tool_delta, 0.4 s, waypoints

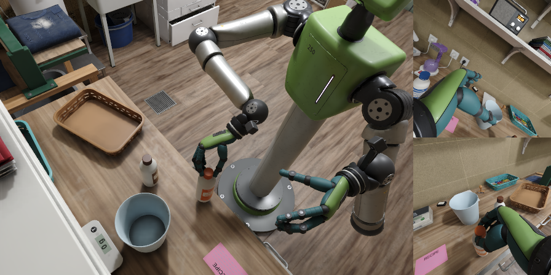R 75 726 355, -8 75 -66, -99 0 12, 23, tips 14 27 124, 21 65 126, 4 65 125, -12 59 122, -28 61 109. L 217 536 215, -94 27 19, 23 13 96, 96, tips 15 12 123, 21 -106 124, 4 -106 125, -13 -107 122, -28 -104 102. Camera 913, 8 83 55, 100 -10 0

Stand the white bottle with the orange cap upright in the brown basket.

R504552428495500505485t503518495i499488496m501493497r500498500l500498500 L500500500
